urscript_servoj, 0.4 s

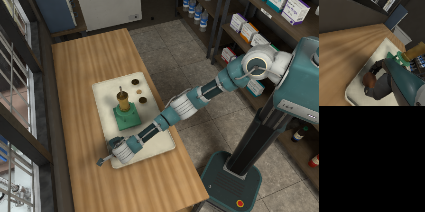R joints 20 36 0 51 -5 -85 103, 420 -598 820, -1 -3 -100, -49 -87 3, 42, tips 15 18 124, 24 75 125, 6 75 125, -10 40 59, -21 39 54. Torso joints 846. Base. Camera 713 -160 1861, -50 -31 -81, -52 85 -1
servoj([0.3561, 0.6244, 0.0004, 0.8971, -0.0829, -1.4862, 1.8043])
rq_move(143)
set_thumb([0.015, 0.018, 0.124])
set_index([0.024, 0.075, 0.125])
set_middle([0.006, 0.075, 0.125])
set_ring([-0.010, 0.040, 0.059])
set_little([-0.021, 0.039, 0.054])
set_torso([0.846])
set_base([0.000, 0.000, 0.0000])

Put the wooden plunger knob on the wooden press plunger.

servoj([0.2728, 0.6823, 0.0656, 1.1158, -0.0393, -1.6375, 1.7509])
rq_move(182)
set_thumb([0.015, 0.026, 0.123])
set_index([0.024, 0.070, 0.125])
set_middle([0.006, 0.071, 0.124])
set_ring([-0.011, 0.042, 0.056])
set_little([-0.021, 0.040, 0.052])
set_base([0.000, 0.000, -0.0001])
